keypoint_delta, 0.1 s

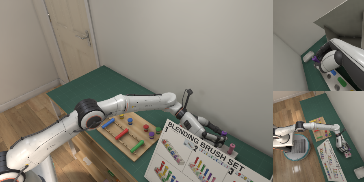R 363 738 580, 91 39 -10, -10 -1 -99, 12, tips 22 49 176, 33 83 178, 8 82 177, -15 61 80, -31 60 73. Camera 856, -3 62 79, 100 4 0

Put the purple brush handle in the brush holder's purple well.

R500506500499499488501499512t502515495i499492497m500494497r500500499l501500500
